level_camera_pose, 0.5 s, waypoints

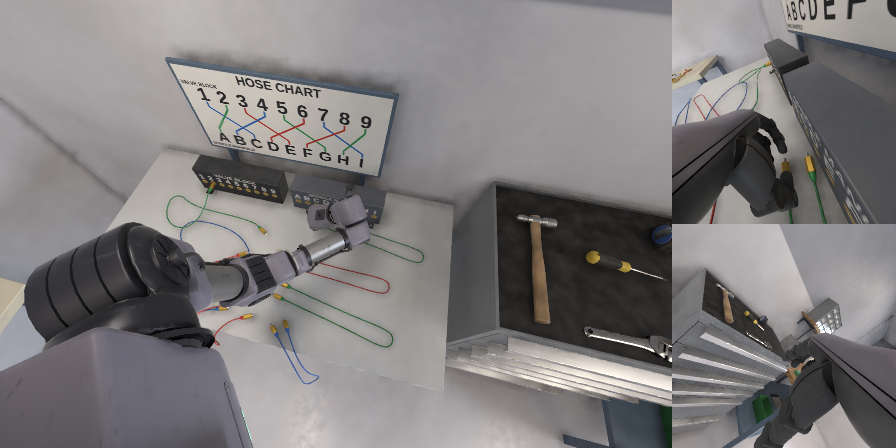R 364 601 -222, 50 86 9, 67 -44 59, 96, tips 15 -12 123, 26 105 124, 5 106 125, -16 106 122, -40 102 103. L -43 847 471, 11 96 25, 99 -7 -15, 13, tips 16 -27 109, 23 -66 110, 5 -44 74, -11 -40 66, -27 -38 60. Base. Head 62 62. Camera 896, 0 88 47, 100 0 0
R591650195550586509567456559096t500500500i500500500m500500500r500500500l500500500 L489712368511596525599493485013t500500500i500500500m500500500r500500500l500500500 B500500500 E500500

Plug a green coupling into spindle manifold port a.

L490714370511596525599493484012t500499500l500500499
